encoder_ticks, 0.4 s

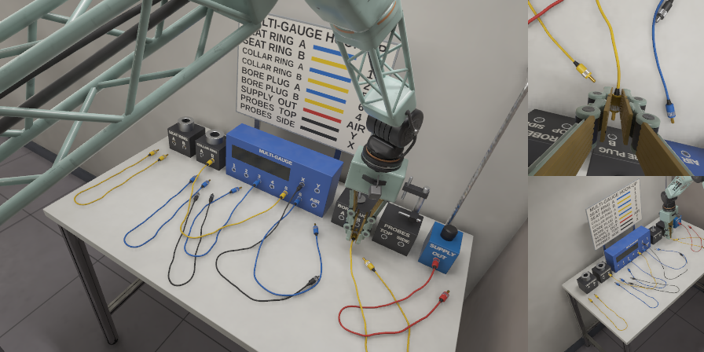R joints 20 59 81 0 41 -26, 894 -309 79, 0 0 -100, -11 99 0, 13. Torso joints 239. Base. Camera 193 -384 754, 70 37 -62, 52 -85 8
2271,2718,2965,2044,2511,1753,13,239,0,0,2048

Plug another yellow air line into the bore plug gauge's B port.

2257,2753,2912,2047,2528,1839,0,239,0,0,2048
